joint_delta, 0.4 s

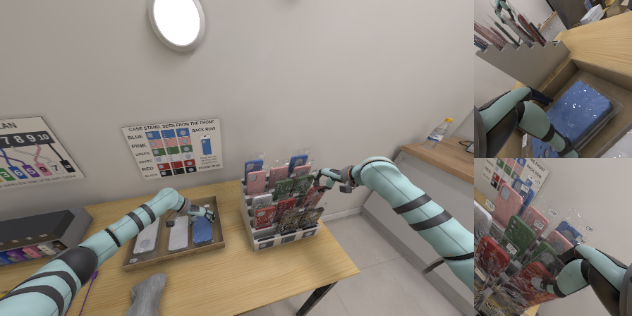R joints 40 52 -22 96 84 -75 32, 561 -247 243, 7 18 -98, 92 38 13, 6, tips 13 27 104, 20 46 105, 5 46 105. L joints 36 41 -37 72 104 -69 -40, 503 213 34, 0 -3 -100, -33 94 -3, 81, tips 13 13 102, 18 -88 105, 3 -91 104. Torso joints 327. Base. Head 6 32. Camera 109 9 674, 82 9 -57, 11 -99 -1

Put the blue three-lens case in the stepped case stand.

R493499496504470505519494t501513496i499494498m500494497 L499497500494499502494500t500500500i500497498m500500500 B500500500 E500501
